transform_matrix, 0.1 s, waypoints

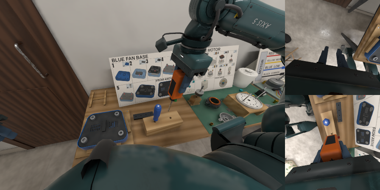R 310 -235 282, 1 2 -100, 100 -9 1, 42. L 398 402 145, 0 1 -100, -12 -99 -1, 27. Base. Head -19 46. Camera 105 -27 501, 66 -23 -72, -33 -94 0
right matrix: 0.087 0.996 0.007 0.310 0.996 -0.087 0.020 -0.235 0.021 0.005 -1.000 0.282; gripper: 0.042
left matrix: 0.992 -0.124 -0.003 0.398 -0.124 -0.992 0.006 0.402 -0.004 -0.006 -1.000 0.145; gripper: 0.027
base: 0.000 0.000 0.000
head: -0.338 0.799

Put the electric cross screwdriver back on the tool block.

right matrix: 0.095 0.995 0.004 0.295 0.995 -0.095 0.012 -0.249 0.012 0.003 -1.000 0.251; gripper: 0.031
left matrix: 0.991 -0.131 0.009 0.399 -0.131 -0.991 0.002 0.402 0.009 -0.003 -1.000 0.145
head: -0.336 0.798
